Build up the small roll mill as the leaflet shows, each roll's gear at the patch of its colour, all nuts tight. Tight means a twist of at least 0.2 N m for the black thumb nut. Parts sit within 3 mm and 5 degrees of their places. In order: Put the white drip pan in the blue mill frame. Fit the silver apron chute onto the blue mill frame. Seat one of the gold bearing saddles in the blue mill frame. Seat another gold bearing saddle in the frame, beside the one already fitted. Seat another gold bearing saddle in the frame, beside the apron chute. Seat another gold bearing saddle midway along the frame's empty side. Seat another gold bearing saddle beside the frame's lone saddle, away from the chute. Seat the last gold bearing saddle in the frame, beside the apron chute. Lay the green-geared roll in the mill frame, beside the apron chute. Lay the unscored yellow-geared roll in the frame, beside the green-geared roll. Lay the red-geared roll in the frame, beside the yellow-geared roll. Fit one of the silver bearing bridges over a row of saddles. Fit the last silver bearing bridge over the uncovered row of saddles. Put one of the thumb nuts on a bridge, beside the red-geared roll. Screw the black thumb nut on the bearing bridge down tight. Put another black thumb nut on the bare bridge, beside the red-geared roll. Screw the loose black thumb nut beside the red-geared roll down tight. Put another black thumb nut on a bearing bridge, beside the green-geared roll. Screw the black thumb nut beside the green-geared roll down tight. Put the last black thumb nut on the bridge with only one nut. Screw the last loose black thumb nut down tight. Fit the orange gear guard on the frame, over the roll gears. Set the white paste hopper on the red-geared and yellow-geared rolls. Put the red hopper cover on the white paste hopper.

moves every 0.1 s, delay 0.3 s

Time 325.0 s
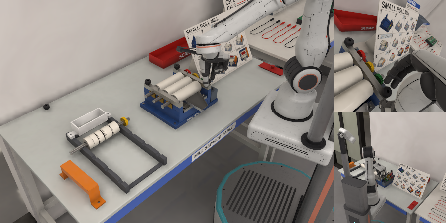C538 R544704556502600505535494594040t521536676i534597678m509597678r486557593l470555584e624588524

R496498512503501499500
R493497522505501498500
R498498525
R507500522t501504500
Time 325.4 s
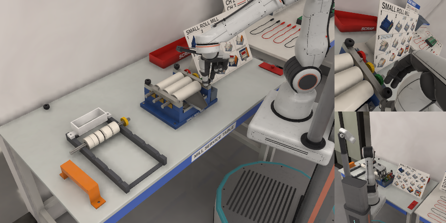C538 R543703558503600507535492593040t521536676i534597678m509597678r486557593l470555584e623588524

R517500516t499507499
R523500507t496509499
R524501495t491508499
R520501485501499499500t488502500
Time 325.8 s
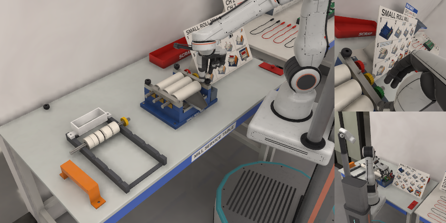C538 R544703567504600509536490593044t529532677i534597678m509597678r486557593l470555584e623588525

R509501479t488494501
R497501479t493490502
R486501485t497488502
R480501494t500491501
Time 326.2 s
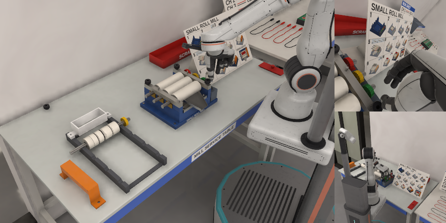C538 R551702563504599511536489593030t519546675i534597678m509597678r486557593l470555584e629587525

R481501505t503494501
R485500514t506497500
R495500519t508502500
R505500521t509508500
